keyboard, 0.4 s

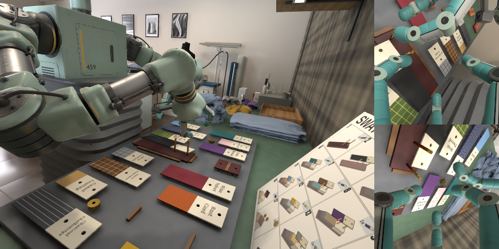R 40 192 538, 26 74 61, 37 -67 65, 56, tips 0 -36 146, 31 18 146, -31 18 147. L -53 182 598, -32 67 -67, -29 -75 -60, 92, tips 0 54 147, 47 -27 147, -47 -27 147. Base. Camera 330, 3 34 94, 100 -8 0

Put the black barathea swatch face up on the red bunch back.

R> a10 r20 s16 x9 thumb 0 4 0 index -4 -2 0 middle 4 -3 0 L> d2 w10 i4 l2
